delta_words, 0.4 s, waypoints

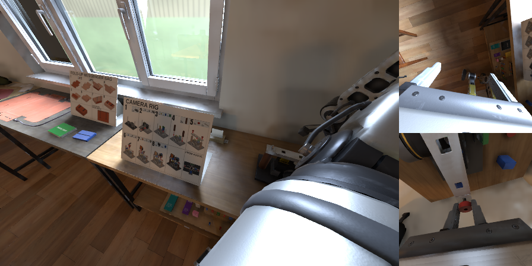R 477 375 275, 44 87 -21, 43 0 90, 27. L -442 200 4, -9 99 12, 77 0 64, 110. Base. Head -40 41. Camera 537, 0 66 75, 100 0 0

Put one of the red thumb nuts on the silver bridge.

R right 2 down 7 near 1 open 12 L right 0
